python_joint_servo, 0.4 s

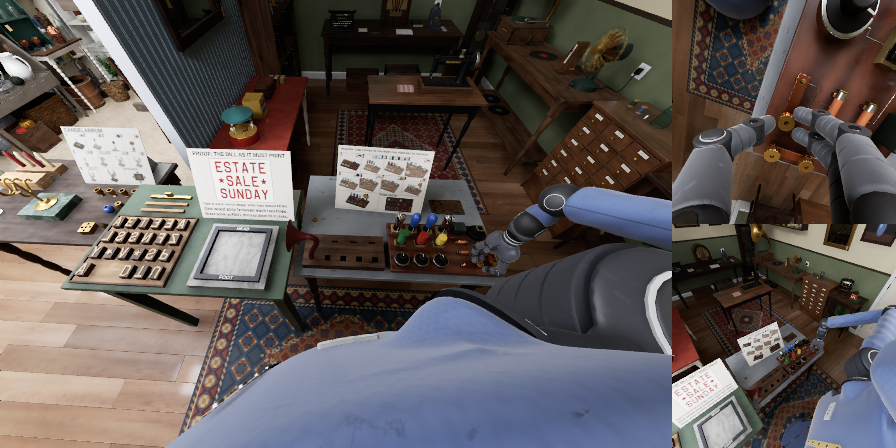R joints 99 110 -130 118 -63 -17 100, 283 -701 72, -1 0 -100, 100 -9 -1, 22, tips 0 -23 176, 15 22 178, -15 22 178. Torso joints 846. Base. Head -20 54. Camera 120 -36 876, 55 -19 -81, -34 -94 -1
arm.servo_j([1.725, 1.918, -2.265, 2.054, -1.103, -0.300, 1.747])
arm.gripper.move(0.022)
arm.move_thumb(0.000, -0.023, 0.176)
arm.move_index(0.015, 0.022, 0.178)
arm.move_middle(-0.015, 0.022, 0.178)
torso.move(0.846)
base.move(0.000, 0.000, 0.000)
head.move(-0.350, 0.949)

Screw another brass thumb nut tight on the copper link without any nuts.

arm.servo_j([1.663, 1.902, -2.224, 2.055, -1.075, -0.289, 0.980])
arm.move_index(0.015, 0.021, 0.178)
torso.move(0.845)
